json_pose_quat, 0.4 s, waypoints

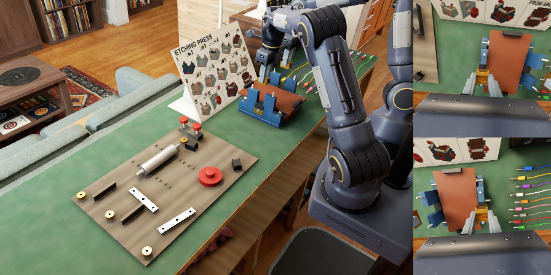R 496 -237 190, 7 0 -100, 0 -100 0, 25. L 495 -64 190, 7 0 -100, 1 -100 0, 25. Base. Camera -11 893 773, 49 -60 -64, -77 -64 1
{"right": {"position": [0.496, -0.237, 0.190], "rotation": [0.002, -0.999, -0.002, -0.033], "gripper": 0.025}, "left": {"position": [0.495, -0.064, 0.190], "rotation": [0.001, -0.999, -0.004, -0.034], "gripper": 0.025}, "base": [0.000, 0.000, 0.000]}

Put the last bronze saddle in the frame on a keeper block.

{"right": {"position": [0.495, -0.237, 0.153], "rotation": [0.001, -0.999, -0.002, -0.033], "gripper": 0.000}, "left": {"position": [0.495, -0.067, 0.154], "rotation": [0.000, -0.999, 0.001, -0.034], "gripper": 0.000}}
